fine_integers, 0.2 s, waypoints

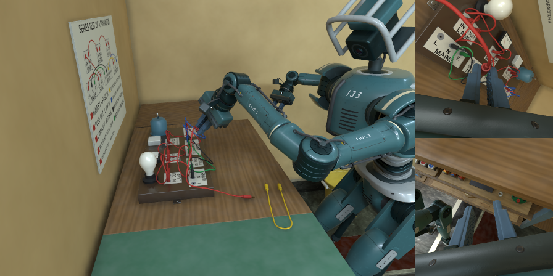R 190 -517 81, 57 41 -71, 59 -81 1, 28. L 584 -6 230, 50 -43 -75, 36 -69 63, 11. Base. Camera 641 956 595, -8 -92 -38, -99 10 -5
18963,-51690,8145,-25827,-8416,-10604,2807,58394,-557,23023,23904,7037,5028,1071,0,0,0

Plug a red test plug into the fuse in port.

18963,-51677,8153,-25882,-8511,-10663,2807,59296,-3356,22685,24690,5200,6161,18,-3,26,0
